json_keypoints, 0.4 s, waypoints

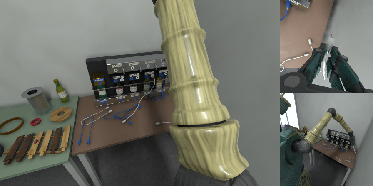R 527 -900 306, -10 -43 -90, -38 -82 44, 14. Base. Head -42 37. Camera 115 -61 762, 59 -53 -60, -67 -74 0
{"arm": {"points": [539.6, -848.5, 413.7, 533.8, -886.7, 298.8, 520.9, -914.2, 313.6]}, "base": [0.0, 0.0, 0.000], "head": [-0.734, 0.646]}

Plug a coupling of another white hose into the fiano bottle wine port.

{"arm": {"points": [608.9, -797.0, 372.5, 600.2, -841.8, 261.1, 592.4, -858.1, 270.0]}, "base": [-0.1, 0.0, 0.000], "head": [-0.732, 0.646]}
